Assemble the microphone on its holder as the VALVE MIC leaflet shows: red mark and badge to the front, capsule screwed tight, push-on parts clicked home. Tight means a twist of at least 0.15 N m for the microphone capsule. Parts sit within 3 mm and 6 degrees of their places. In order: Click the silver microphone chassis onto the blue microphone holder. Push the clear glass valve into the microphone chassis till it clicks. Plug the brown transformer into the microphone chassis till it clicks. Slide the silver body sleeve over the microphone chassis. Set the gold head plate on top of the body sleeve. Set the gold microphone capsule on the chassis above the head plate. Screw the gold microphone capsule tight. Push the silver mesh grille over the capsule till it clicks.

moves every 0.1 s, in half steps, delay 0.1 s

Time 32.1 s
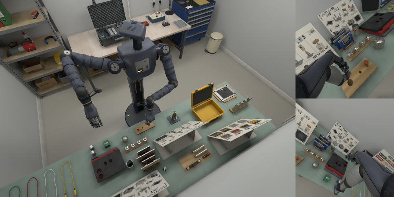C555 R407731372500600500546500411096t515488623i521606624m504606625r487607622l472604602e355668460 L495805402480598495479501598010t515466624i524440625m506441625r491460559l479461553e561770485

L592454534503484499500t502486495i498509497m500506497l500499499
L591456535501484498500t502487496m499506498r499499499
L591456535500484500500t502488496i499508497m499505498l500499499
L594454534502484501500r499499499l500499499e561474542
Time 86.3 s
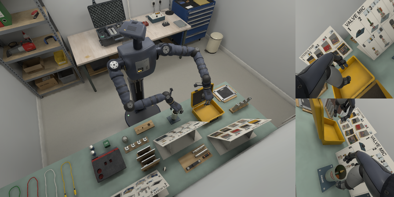C555 R558796421500600497592499462071t515504625i524589626m507590626r490540566l479539559e459742403 L622784436500600500471500596030t515476624i523431625m506431625r490460566l479461560e606727539

R458468455500514500500 L500436500
R446458441500516500500 L498408499
R442456437502518501500e446474469 L497398501
R441454433500520500500e443470470 L499406502
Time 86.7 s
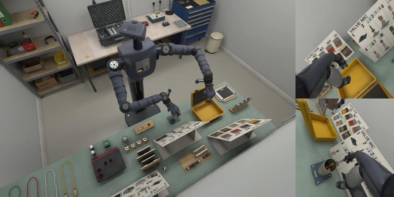C555 R547787410499600497587499451071t515504625i524589626m507590626r490540566l479539559e448739397 L622766436500600500471500596030t515476624i523431625m506431625r490460566l479461560e607721539

R441452433500520500500e443470475 L500426500
R440452434499518502500 L500460500
R441454433499520502500 L500488500
R441454433502520501500
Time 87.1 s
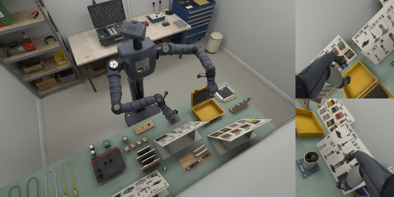C555 R535778397499600497580499440071t515504625i524589626m507590626r490540566l479539559e439734393 L622756436500600500472500596030t515476624i523431625m506431625r490460566l479461560e608719539

R440452434502520501500
R440454434499518502500e449466488
R441454433500518500500e450464490
R440452434500520500500
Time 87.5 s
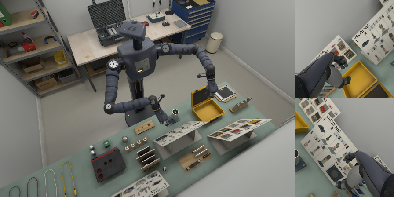C555 R521767380499600498569499427071t515504625i524589626m507590626r490540566l479539559e424726390 L622756436500600500472500596030t515476624i523431625m506431625r490460566l479461560e608719539

R442452435500520500500
R446458441499518502500
R454464449499514502500
R474480470500508500500
